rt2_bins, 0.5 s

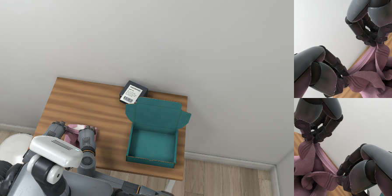R 434 92 98, 59 7 -81, 72 40 56, 0, tips 17 43 121, 24 57 124, 6 56 124, -13 51 121. L 421 211 100, 58 7 -81, -81 20 -56, 0, tips 17 -44 121, 24 -57 125, 6 -56 124, -13 -51 121. Base. Camera -161 -246 1323, 59 8 -81, 24 -97 8

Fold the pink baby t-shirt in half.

0 111 126 112 130 108 128 255 128 128 128 128 128 128 128 128 128 128 128 128 111 126 112 131 109 128 255 128 128 128 128 128 128 128 128 128 128 128 128 128 128 128
